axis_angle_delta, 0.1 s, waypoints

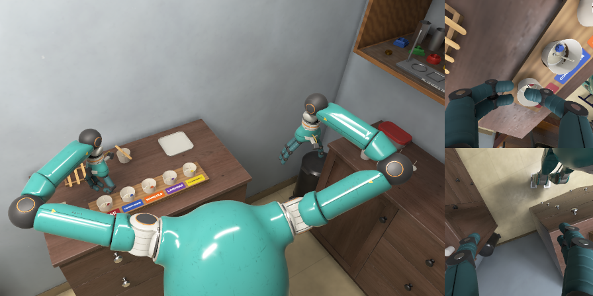R 282 -337 210, 0 0 -100, 0 100 0, 126, tips 0 -75 146, 12 74 147, -12 74 147. L 359 390 67, -11 1 -99, -65 -76 7, 15, tips 0 17 129, 12 -15 130, -12 -15 130. Base. Camera -545 149 1099, 71 -16 -69, -19 -98 4

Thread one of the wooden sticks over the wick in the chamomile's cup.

right position: 0.1 0.0 0.0
left position: 8.4 1.7 -1.3; rotation: 0.03 -0.11 0.99 27.7; gripper: 1.5; thumb: 0.0 0.0 0.0; index: 0.0 0.0 0.0; middle: 0.0 0.0 0.0
base: 0.0 0.1 0.0
